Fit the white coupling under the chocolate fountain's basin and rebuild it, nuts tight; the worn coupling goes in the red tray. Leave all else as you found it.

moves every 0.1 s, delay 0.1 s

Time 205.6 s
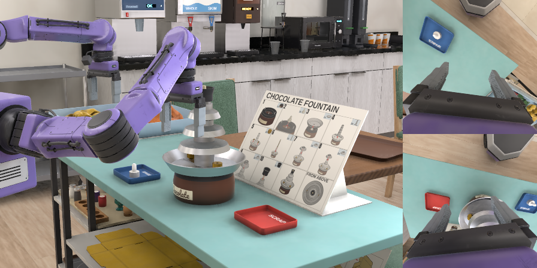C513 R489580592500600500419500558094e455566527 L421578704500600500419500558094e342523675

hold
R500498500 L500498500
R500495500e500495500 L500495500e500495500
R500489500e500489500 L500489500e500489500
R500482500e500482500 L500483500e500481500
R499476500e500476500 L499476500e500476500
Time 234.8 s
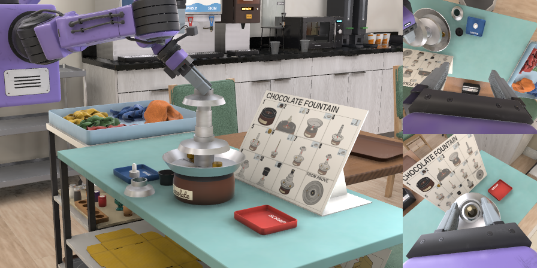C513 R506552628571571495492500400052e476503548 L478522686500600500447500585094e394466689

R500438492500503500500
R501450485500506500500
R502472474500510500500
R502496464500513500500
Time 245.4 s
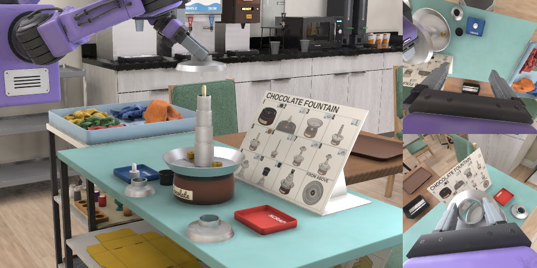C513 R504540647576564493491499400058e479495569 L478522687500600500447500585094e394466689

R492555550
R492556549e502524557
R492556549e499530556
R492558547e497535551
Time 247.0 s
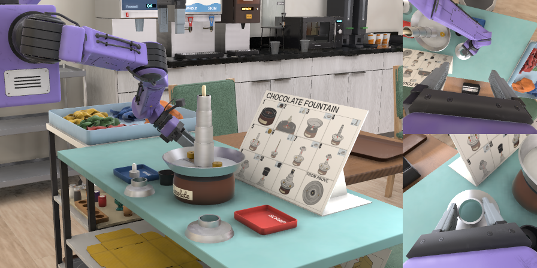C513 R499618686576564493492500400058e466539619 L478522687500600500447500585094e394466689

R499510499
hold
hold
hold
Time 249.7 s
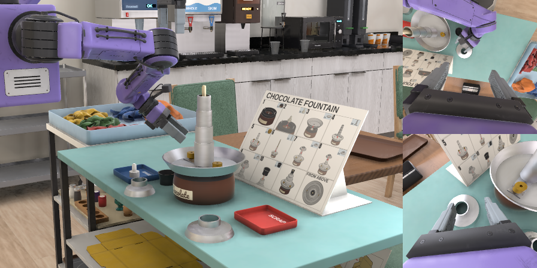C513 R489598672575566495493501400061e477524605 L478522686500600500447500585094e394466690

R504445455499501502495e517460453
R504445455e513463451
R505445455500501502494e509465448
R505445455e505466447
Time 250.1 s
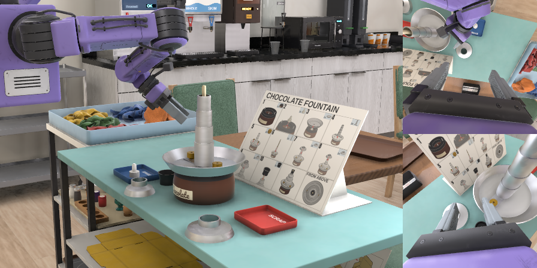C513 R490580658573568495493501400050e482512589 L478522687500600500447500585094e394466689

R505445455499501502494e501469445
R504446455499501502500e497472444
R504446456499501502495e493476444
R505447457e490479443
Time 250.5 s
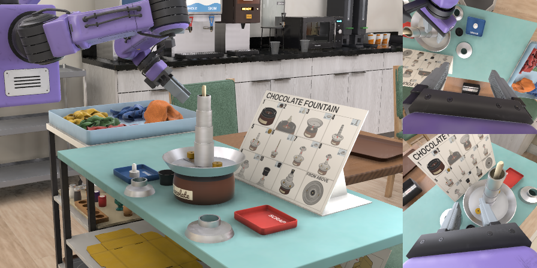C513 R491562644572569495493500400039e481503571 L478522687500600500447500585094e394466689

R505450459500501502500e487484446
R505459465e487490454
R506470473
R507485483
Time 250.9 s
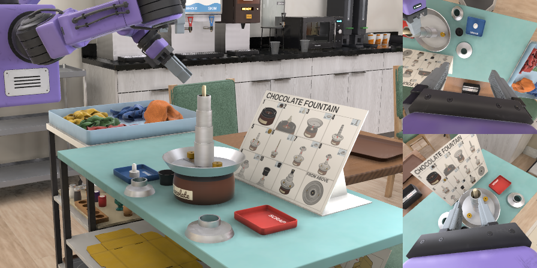C513 R493548632571571495493501400039e477499555 L478522686500600500447500585094e394466689

R509496491499501500497
R508502496
R505503498
R502502499
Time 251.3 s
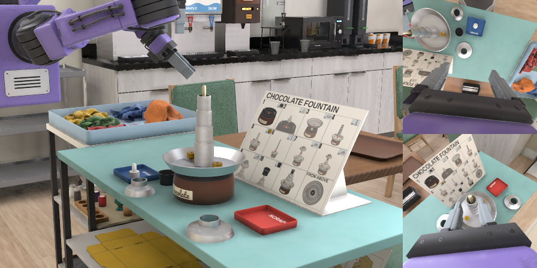C513 R495547630571571494492500400036e477500552 L478522687500600500447500585094e394466689

hold
hold
hold
hold
R503503500
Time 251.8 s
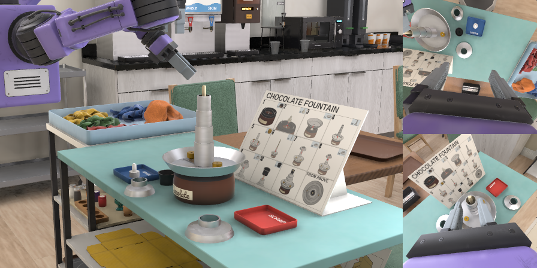C513 R495548629571571494492500400036e477500552 L478522687500600500447500585094e394466689

R507507499
R514514498
R520520498
R523523497
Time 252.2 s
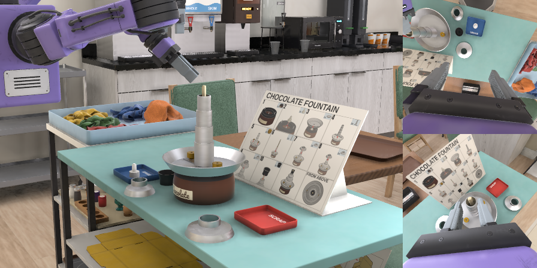C513 R499551629571571494492500400036e477503551 L478521686500600500447500585094e394466689

R521522498
R517517498
R511512499
R506506499
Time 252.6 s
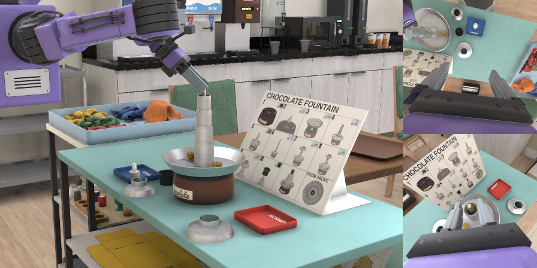C513 R505558628571571494492500400036e477507549 L478522686500600500447500585094e394466689

R503503500
hold
R500500500500500500470
hold
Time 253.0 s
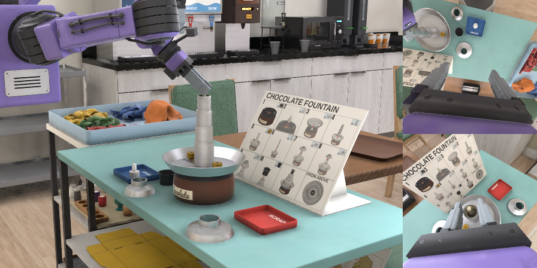C513 R506558628571571494492500400021e478507549 L478522686500600500447500585094e394466689

hold
hold
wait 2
R500494501e501503498
R500486500e499498498
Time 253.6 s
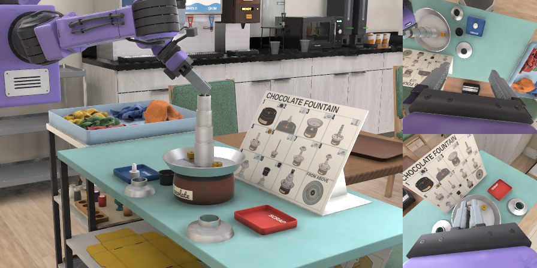C513 R506558628571571494492500400010e478507549 L478522686500600500447500585094e394466689

R500475500e498493497
R500465500e496487497
R500456500e495483497
R500450500500500500500e495483498
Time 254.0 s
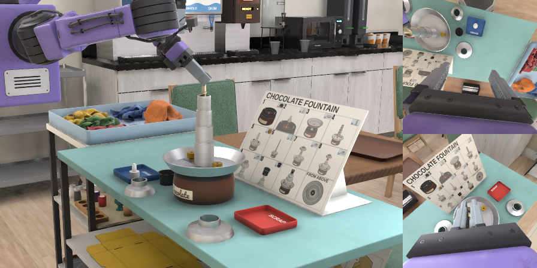C513 R506548628570571494492500400010e477504548 L478522686500600500447500585094e394466689

R499442500
R499436500
R500431500
R500429501
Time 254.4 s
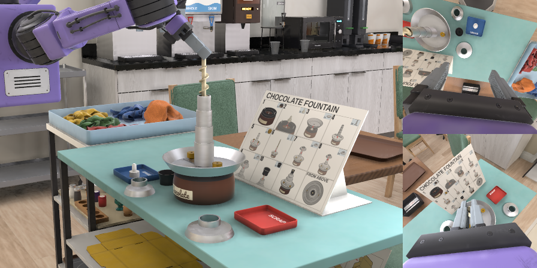C513 R506529628570571494492500400010e474496548 L478522686500600500447500585094e394466689

R500431500e491473506
R500436500e492477506
R505451497
R513468493
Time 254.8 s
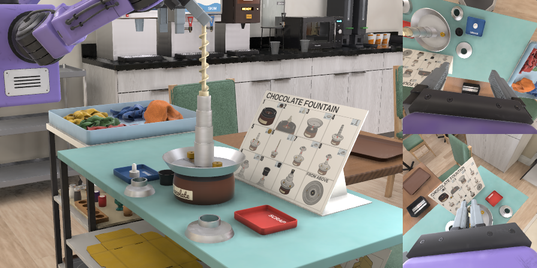C513 R506508628570571494492500400010e471488550 L478522687500600500447500585094e394466689

R525491486
R536510480
R545525475
R550532472
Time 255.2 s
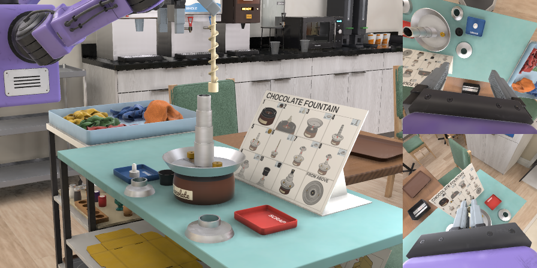C513 R516508623570571494492500400010e472493546 L478522687500600500447500585094e394466689

R552535470
R553536470
R553536470
R553537470e497526484
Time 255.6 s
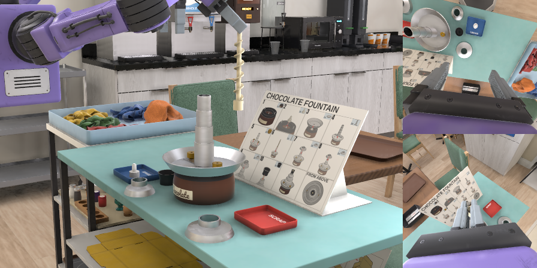C513 R533519613570571494492500400010e472503539 L478522686500600500447500585094e394466689

R552540471e497525486
R549544472
R545548474
R541552476
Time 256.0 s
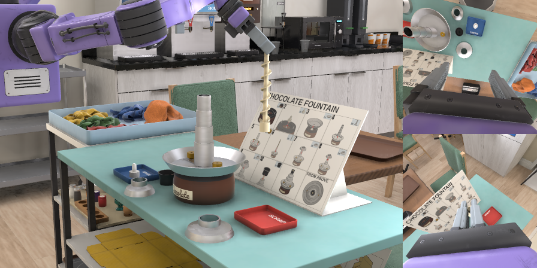C513 R549533604570571494491500400010e471510535 L478522686500600500447500585094e394466689

R535557480
R530561483
R523565487
R517568490
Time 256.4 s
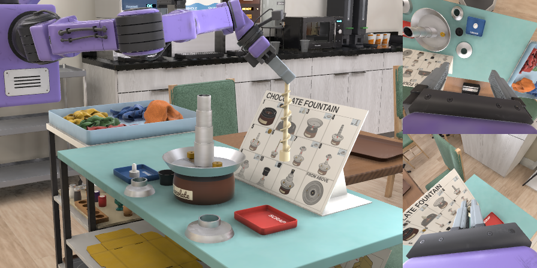C513 R560552598570571494491500400010e471515534 L478522686500600500447500585094e394466689

R511566494e503516502
R506561497
R502548499
R500534500
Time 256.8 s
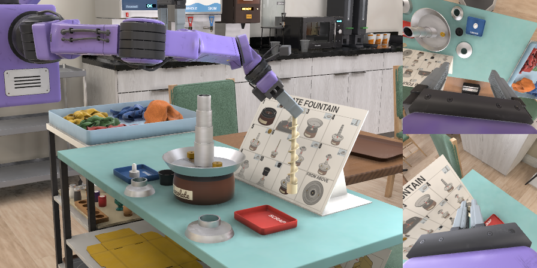C513 R563572596571571494492500400010e472519536 L478522686500600500447500585094e394466689

R499519501
hold
hold
hold
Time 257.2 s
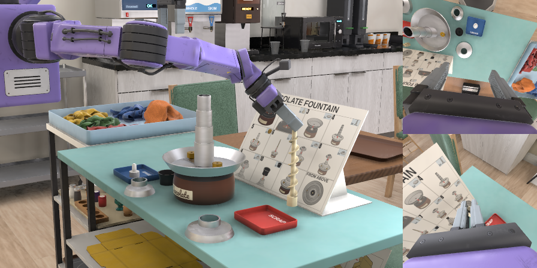C513 R563577596571571494492500400010e472520536 L478522686500600500447500585094e394466689

hold
R499503500
R499506500
R499511500
R500512500
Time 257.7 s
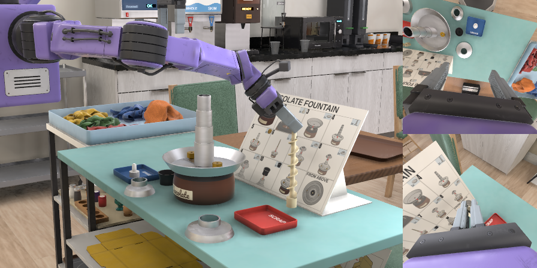C513 R563579596570571494492500400010e472520536 L478522686500600500447500585094e394466689

R500512500
R500509500500500500526
hold
hold
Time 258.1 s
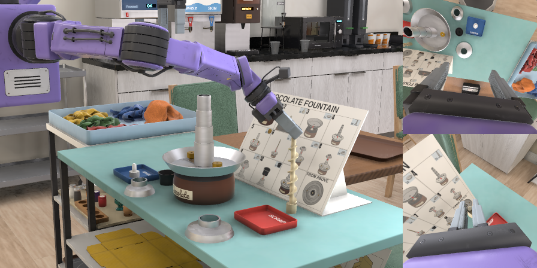C513 R563582596570571494492500400036e473521537 L478522686500600500447500585094e394466689

hold
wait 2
R495495501
R490490501
R480480502
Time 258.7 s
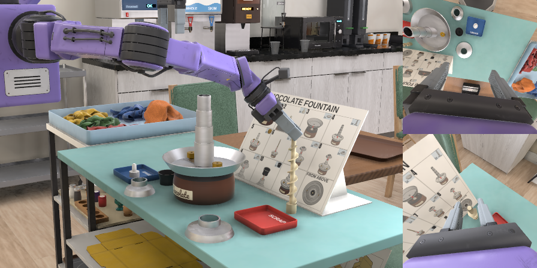C513 R562581596570571494492500400036e472521536 L478522687500600500447500585094e394466689

R471473502501502500500
R467475503504506502500
R468483503509512504500
R470496504514520506500
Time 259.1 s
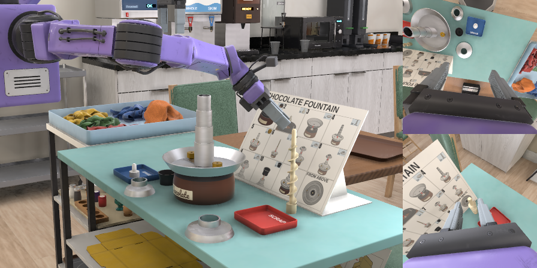C513 R553573597569572494487504401036e469519532 L478521686500600500447500585094e394466689

R472505505519526508500
R472511505522530509500
R472513506523532510500e503502502
R471514506524533510500e501503501
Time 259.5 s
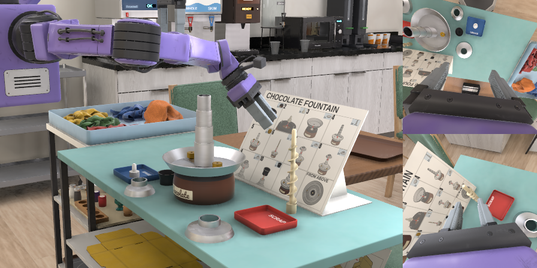C513 R544576599560579491457523413036e469519532 L478522687500600500447500585094e394466689

R471514506524534511500e500503500
R471513506524533510500
R471513507524533511500
R472512507524533510500
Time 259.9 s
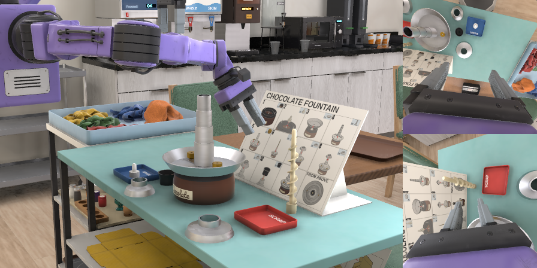C513 R534580601548588494426536444036e469519531 L478522686500600500447500585094e394466689

R472512508524533510503
R472512508524533510500
R472512509524533510500
R472512508524533511500
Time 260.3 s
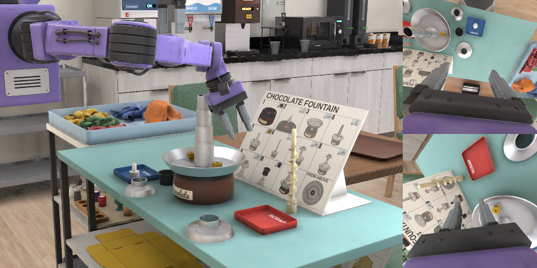C513 R525584603537593503408537486039e467520528 L478522686500600500447500585094e394466689

R472512509524533511500
R472512509524533511500
R473511509524533510500
R474510509524533510500
